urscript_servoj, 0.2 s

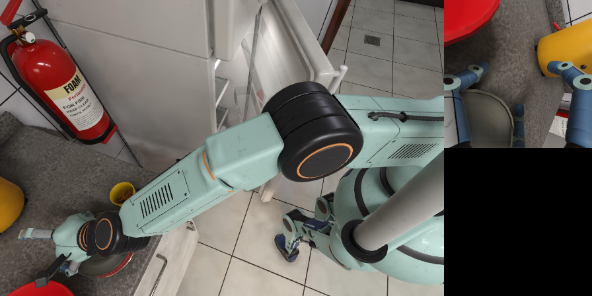R joints -79 65 61 77 -17 -15, 192 830 931, 38 74 -56, 90 -13 42, 100, tips 0 -58 147, 50 29 147, -48 31 146. Torso joints 288. Camera -58 523 1510, 47 -21 -86, -41 -91 0
servoj([-1.3774, 1.1317, 1.0680, 1.3515, -0.3027, -0.2548])
rq_move(76)
set_thumb([0.000, -0.058, 0.147])
set_index([0.050, 0.029, 0.147])
set_middle([-0.048, 0.031, 0.146])
set_torso([0.288])

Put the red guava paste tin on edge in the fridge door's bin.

servoj([-1.3921, 1.0474, 1.2716, 0.9810, -0.3300, 0.1204])
rq_move(75)
set_thumb([0.000, -0.058, 0.146])
set_index([0.051, 0.029, 0.147])
set_middle([-0.052, 0.027, 0.146])
